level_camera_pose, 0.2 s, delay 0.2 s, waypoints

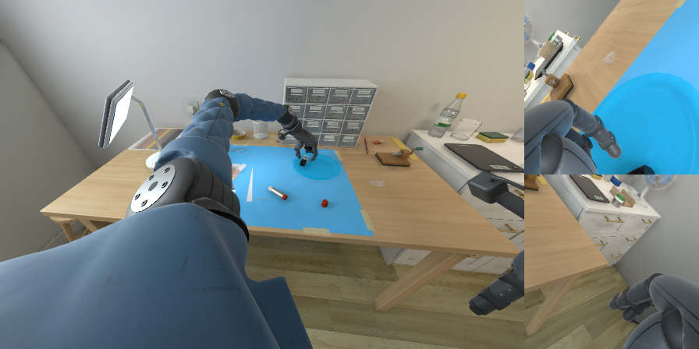R 334 267 88, 0 100 0, 95 0 31, 96, tips 17 -13 122, 29 106 124, 6 107 125, -13 41 67. L 197 432 670, 7 98 16, -97 4 23, 24, tips 17 -18 124, 26 -74 125, 6 -44 75, -13 -40 67. Camera 473, 0 62 78, 100 0 0
R583567272500600500595500531096t500500500i500500500m500500500r500500500 L549608417507598516403504523024t500500500i500500500m500500500r500500500

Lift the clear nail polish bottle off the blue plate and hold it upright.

L549611416507599515403503523024i499500500r500500499
